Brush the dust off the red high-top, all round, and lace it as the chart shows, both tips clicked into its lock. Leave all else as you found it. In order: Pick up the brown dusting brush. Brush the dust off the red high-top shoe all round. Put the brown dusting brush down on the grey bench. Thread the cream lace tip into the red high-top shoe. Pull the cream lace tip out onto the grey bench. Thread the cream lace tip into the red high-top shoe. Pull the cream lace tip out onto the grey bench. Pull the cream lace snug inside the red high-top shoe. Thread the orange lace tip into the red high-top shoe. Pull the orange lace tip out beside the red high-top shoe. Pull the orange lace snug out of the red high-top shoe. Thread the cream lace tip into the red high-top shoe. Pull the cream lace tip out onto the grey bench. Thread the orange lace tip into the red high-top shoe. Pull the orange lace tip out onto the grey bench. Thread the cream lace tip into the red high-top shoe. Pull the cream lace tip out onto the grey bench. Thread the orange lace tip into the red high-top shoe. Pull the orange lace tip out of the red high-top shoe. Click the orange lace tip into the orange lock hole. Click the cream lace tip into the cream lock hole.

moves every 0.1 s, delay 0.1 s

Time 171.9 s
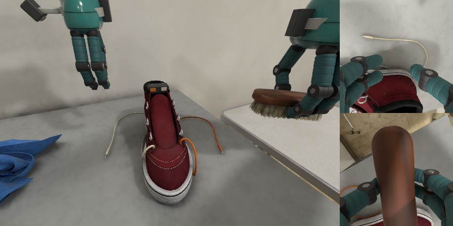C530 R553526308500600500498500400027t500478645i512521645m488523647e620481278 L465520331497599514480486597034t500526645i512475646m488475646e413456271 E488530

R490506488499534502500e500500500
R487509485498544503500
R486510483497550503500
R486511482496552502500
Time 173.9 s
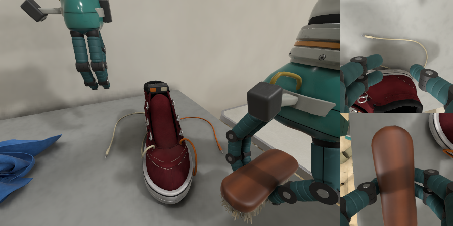C530 R531542282486599492452500588027t500478645i512521645m488523647e611502276 L465520331497599514480486597034t500526645i512475646m488475646e414456270 E488530

R501509493
R502516489
R502521486
R501522488500500499500
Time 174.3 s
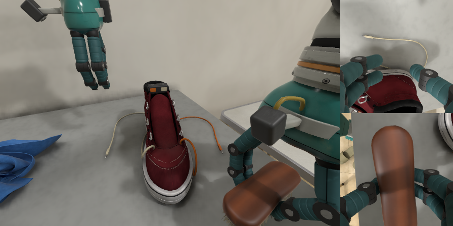C530 R532547279486599492452500588027t500478645i512521645m488523647e612504274 L465520331497599514480486597034t500526645i512475646m488475646e414456270 E488530

R501519493
R501514497
R500509499
R500504500
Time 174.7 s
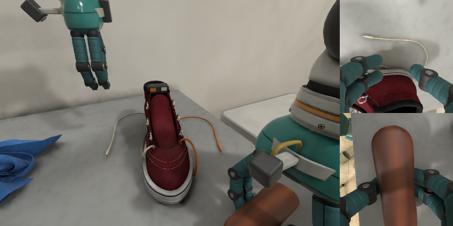C530 R532554276487599492452501588027t500478645i512521645m488523647e613508271 L465520331497599514480486597034t500526645i512475646m488475646e414456271 E488530

hold
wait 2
R500501500
R500503500
R500505500
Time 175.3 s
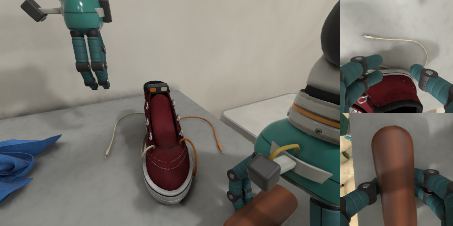C530 R532555276487599492452500588027t500478645i512521645m488523647e613508270 L465520331497599514480486597034t500526645i512475646m488475646e414456271 E488530

R500506500
R500506500
R500506500
R500500500
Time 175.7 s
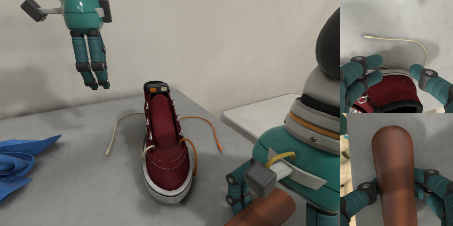C530 R532557276487599492452500588027t500478645i512521645m488523647e613509269 L465520331497599514480486597034t500526645i512475646m488475646e414456271 E488530

hold
hold
hold
hold
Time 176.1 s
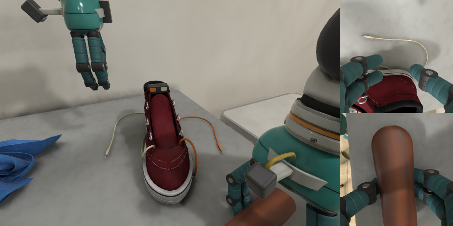C530 R532557276487599492452500588027t500478645i512521645m488523646e613509269 L465520331497599514480486597034t500526645i512475646m488475646e414456270 E488530

hold
Rt500527488i500478491m500482494
Rt500511497i500491498m500493499
Rt500499500i500501500m500501500
Rt500498500i500502500m500502500
Rt500497500i500503500m500503500
Rt500497500i500503500m500504500
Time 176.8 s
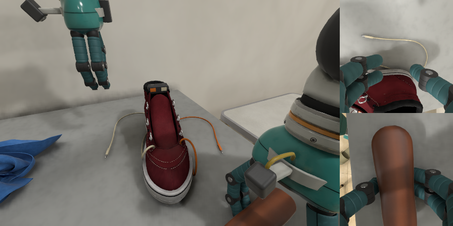C530 R532557276487599492452500588033t500475645i512524646m488525647e613509270 L465520331497599514480486597034t500526645i512475646m488475646e414456271 E488530

Rt500488500i500511500m500511500
Ri500511500
Ri500509500
Rm500504500
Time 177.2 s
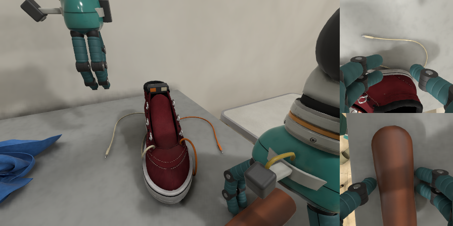C530 R532557276487599492452500588052t500465645i512533646m488534647e613509269 L465520331497599514480486597034t500526645i512475646m488475646e414456271 E488530

hold
hold
Ri500501501
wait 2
R500495500
R500490500
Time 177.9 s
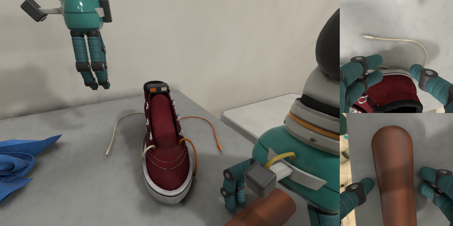C530 R532557276487599492452500588057t500463645i512537647m488537647e613509269 L465520331497599514480486597034t500526645i512475646m488475646e414456271 E488530

R500483500
R499478501
R497472505500500501500
R496469508
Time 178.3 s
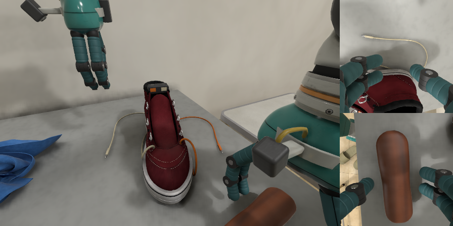C530 R532549277487599493452500588057t500463645i512537647m488537647e613507272 L465520331497599514480486597034t500526645i512475646m488475646e413456271 E488530

R495472510
R495479509
R497489506
R499496502
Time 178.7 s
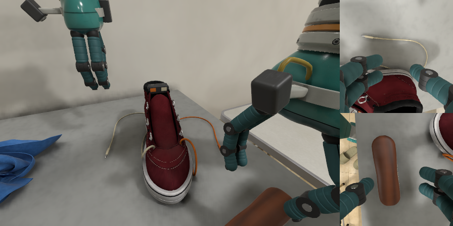C530 R530538280486599492451500587057t500463645i512537647m488537647e610502278 L465520331497599514480486597034t500526645i512475646m488475646e414456270 E488530

hold
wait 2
Lt500507503i500493503m500493503
Lt500522505i500477505m500477505
Lt500536503i500464503m500464503
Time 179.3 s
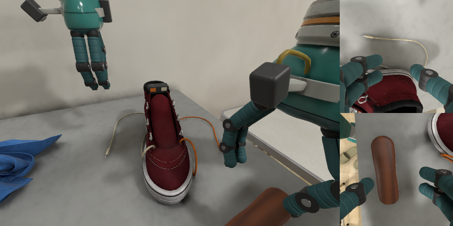C530 R530538281486599492452500587057t500463645i512537647m488537647e609501278 L465520331497599514480486597037t500527646i512474647m488474647e414456271 E488530

Lt500540497i500464498m500464498
Lt500527496i500472495m500472495
Lt500515496
hold
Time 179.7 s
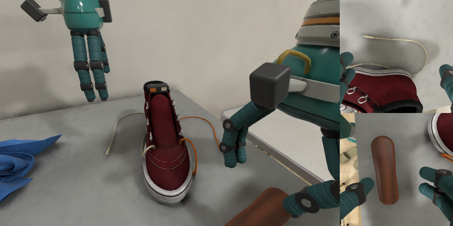C530 R530538281486599492452500587057t500463645i512537647m488537647e609501278 L465520331497599514480486597118t500569647i512434649m488434649e414456271 E488530

hold
Rt500499501
Rt500494502i500505501m500505501
Rt500482504i500517503m500517503
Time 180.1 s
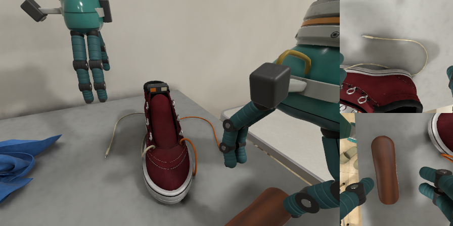C530 R530538281486599492452500587058t500462645i512537647m488537647e609501278 L465520331497599514480486597126t500575646i512426647m488427646e414456271 E488530

Rt500472502i500525502m500525502
Rt500470498i500530498m500530498
Ri500522497m500522497
Rt500489497
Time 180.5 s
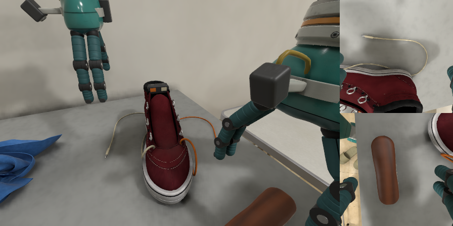C530 R530538281486599492452500587110t500435648i512562649m488562649e609501278 L465520331497599514480486597126t500575646i512426646m488427646e414456271 E488530

hold
Rt500499500
R500500501501498500500t500505500i500496500m500496500 L500501500500498500500t500496500i500505500m500505500
R498497506502490499500t500512500i500488500m500488500e499486508 L500504498500491499500t500488500i500512500m500512500
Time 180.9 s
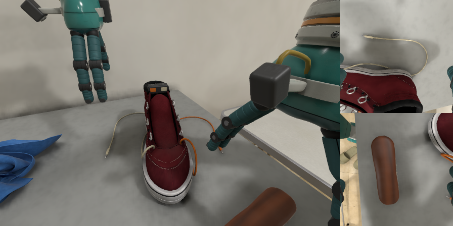C530 R530538281486599492452500587126t500425645i512574647m488574647e609501278 L465520331497599514480486597126t500575646i512426646m488427646e414456271 E488530

R497493513504480499500t500511500e496478515 L499509496499481497500t500488500i500512500m500512500
R494489523505466498500t500510499i500490499m500490499e490478518 L499516494498467496500t500490500i500511500m500511500
R492486530506455497500t500507499i500490499m500490499e484478520 L498523491497456495500t500493500i500511500m500511500
R491482534507449496500t500506500i500489500m500489500e483467522 L499522491498451495500t500494500i500511500m500512500
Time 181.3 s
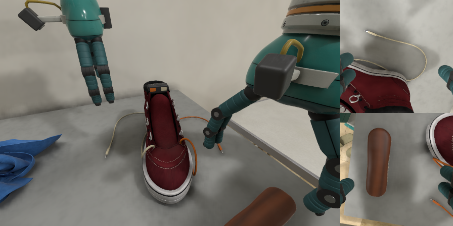C530 R528535286490599494428497570107t500438646i512561647m488562647e607494284 L464524329497599511453489588105t500562646i512440647m488440647e413458271 E488530

R492484533506450496500t500505500i500488500m500488500e482470520 L498525489498449495500t500494500i500511500m500511500
R491485530505459496500t500506500i500488498m500488498 L499525489497449496500t500493499i500511497m500512496
R490488526504474496500t500507500i500488494m500488494e482481513 L498524490497449496500t500493499i500512492m500512491
R488493519503503498500t500508500i500487488m500487488e485482510 L499523491497449497500t500492500i500513487m500513485
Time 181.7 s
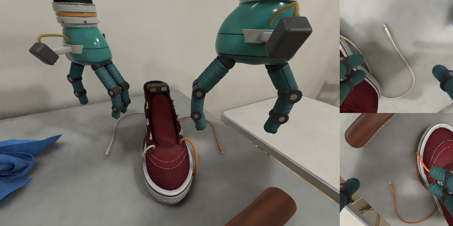C530 R525528300498600498400498507085t500445646i512547646m488547646e600483292 L464534325498600506406496533083t500554646i512454646m488454646e412463270 E488530

R487497513502530500500t500509498i500488486m500487486e486491508 L499523490497451498500t500491497i500512487m500511488
R486501508501545501500t500509495i500489490m500489490e485503506 L499520491497461499500t500491494i500511492m500511493
R485501507501551501500t500509491i500490495m500490495 L499512495498473499500t500491490i500510496m500510497
R484500507502553502500t500510488i500490499m500491499 L500505498499486500500t500487487i500510499m500511499
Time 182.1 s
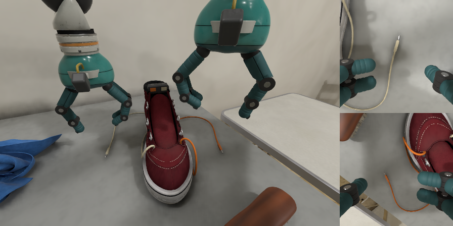C530 R520527307500600501407500537058t500456644i512531632m488530632e593479296 L463544321500600500406500466056t500543643i512470632m488470631e411469270 E488530

R485502507502553502500t500512489i500488500m500488500e486504504 Lt500489490i500512500m500511500
R486502507501552502500t500510493i500493500m500493500e488494505 Lt500491494i500505500m500505500
R486502507501552503500t500507497i500495500m500495500e488494505 Lt500494498i500506500m500505500
R486502507501552503500t500505499i500496500m500496500 Lt500495500
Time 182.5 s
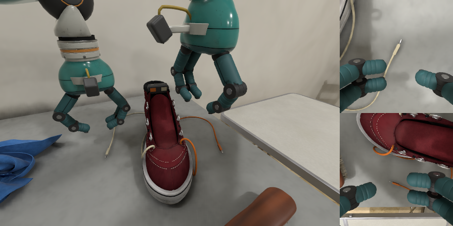C530 R513528310500600503460497591032t500470630i512519631m488519631e587480298 L463546320500600500411500455030t500529630i512482631m488482631e411470270 E488530

R486502506501549503500t500505500i500497500m500497500 Lt500493500
R489501505501540502500t500508500 Lt500493500
R492501503501528502500 Lt500494500
R496500501501515501500t500506500 Lt500495500
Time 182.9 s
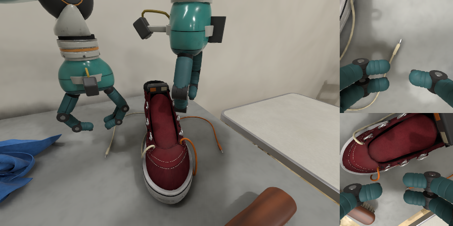C530 R507528312499600505528496596022t500477630i512515631m488515631e581481299 L463545320500600500411500455020t500522630i512485631m488485631e411470270 E488530

Rt500505500 Lt500499499i500501499m500501499
Rt500502499i500498499m500498499 Lt500497498i500503498m500503498
Rt500502500i500500499m500500499 Lt500499499i500501499m500501499
Ri500501500m500501500 Lt500497499i500502499m500502499
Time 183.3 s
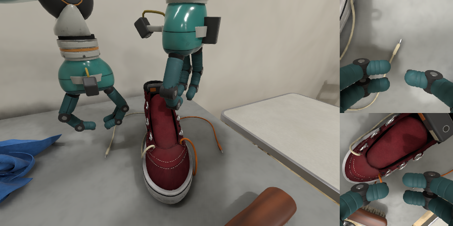C530 R506528313499600506541495591015t500483630i512515631m488515631e580482299 L463545320500600500411500455015t500518629i512485631m488485630e411470270 E488530

Rm500501500 Lt500499501i500498501m500499501e502489501
Ri500500501 Le504481502
Lm500498501e505479502
R500501500 Le506480503
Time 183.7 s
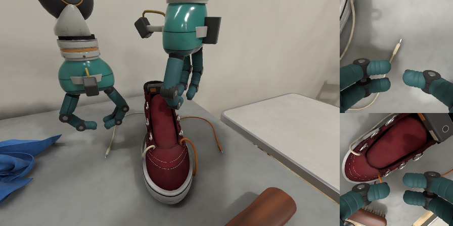C530 R506528313499600506541495591014t500484630i512515631m488515630e580482299 L463545320500600500411500455013t500516629i512485630m488486630e412466270 E488530

Le505483502
hold
hold
hold
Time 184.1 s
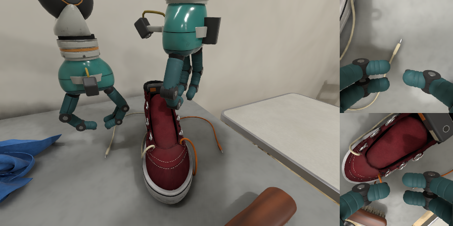C530 R506528313499600506540495591014t500484630i512515631m488515630e580482299 L463545320500600500411500455014t500516629i512485631m488485630e414459271 E488530

hold
R506499501 L499511500500499500500
R512498501 L499523500
R520498501502499501500 L500528500
R526496502503498501500 L500524501e504512501
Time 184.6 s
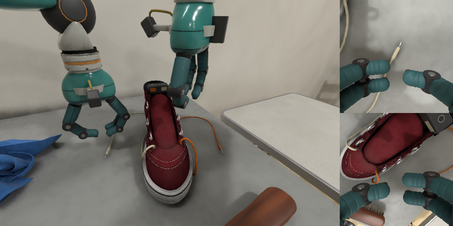C530 R509528313499600506540495591014t500484630i512515631m488515630e582482298 L463550320500600499411500455014t500516629i512485631m488485630e415463272 E488530

R530495503503498501500 L501515499
R531496503503498500500 L500505500501500500500
R531496502503498500500 L500501500
R530496502503498501500
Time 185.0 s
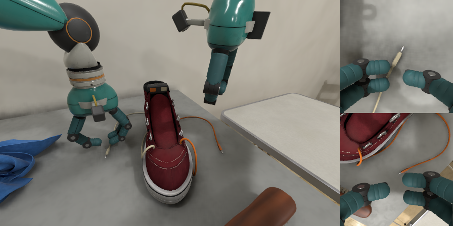C530 R522526314498599511538491592014t500484630i512515631m488515630e595480295 L463557320500600500411500455014t500516629i512485631m488485630e416466272 E488530

R530496503503498501500
R529496503503499500500
R523497502503499500500
R515498501502499500500
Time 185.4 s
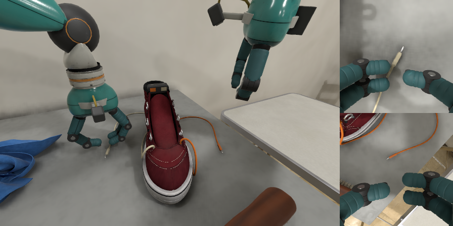C530 R535524316496599516536487592014t500484630i512515631m488515630e607477288 L463557320500600500411500455014t500516629i512485631m488485630e416466272 E488530

R507499500
R502500501
hold
R500500500
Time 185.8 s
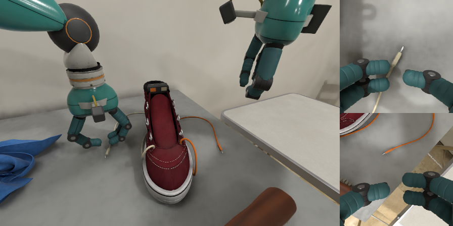C530 R538524316496599517535486593014t500484630i512515631m488515630e611476286 L463557320500600500411500455014t500516629i512485631m488485630e416466272 E488530

hold
L501503500500502500500
L502506501500504500500
L502507501499504499500
L503506501499504499500
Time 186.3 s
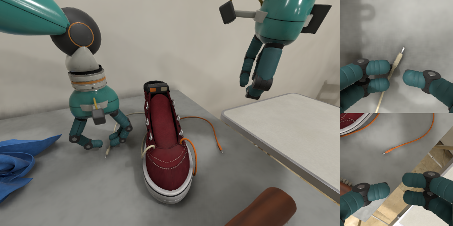C530 R538524316496599517535486593014t500484630i512515631m488515630e611476286 L464559320500600500409500458014t500516629i512485631m488485630e417467272 E488530

L502504500
hold
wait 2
L500501501
L500504501
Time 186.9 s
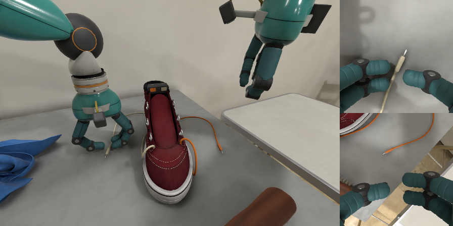C530 R538524316496599517535486593014t500484630i512515631m488515630e611476286 L464560320501600499408500460014t500516629i512485631m488485630e417469273 E488530

L500506500
L500506499
L500505500
L500506500
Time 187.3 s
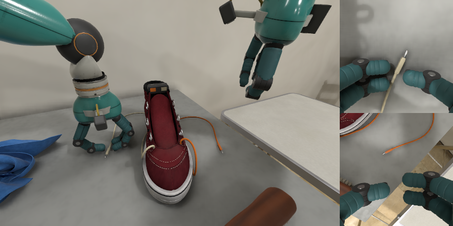C530 R538524316496599517535486593014t500484630i512515631m488515630e611476286 L464562320501600499408500460014t500516629i512485631m488485630e418470273 E488530

L500500500
Lm500500501
hold
hold
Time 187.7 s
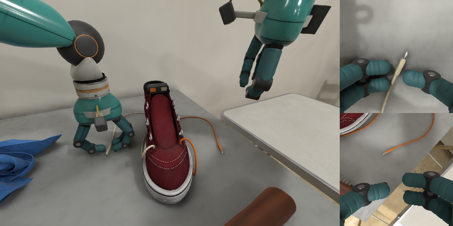C530 R538524316496599516535486593014t500484630i512515631m488515630e611476286 L464562320501600499408500460013t500516629i512485630m488485630e418470273 E488530

hold
hold
L499499500m500499501
hold
L499499499
